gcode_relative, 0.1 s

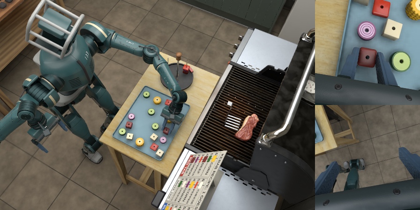R 303 -361 285, 29 -1 -96, 0 -100 1, 110. L 624 44 31, 3 -57 -82, -100 -5 1, 31. Base. Camera 943 -515 1453, -27 40 -87, 83 56 0

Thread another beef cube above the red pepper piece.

T2 G91 G1 X0.1 Y0.0 Z1.4 A0.0 B0.0 C0.0 S25.8
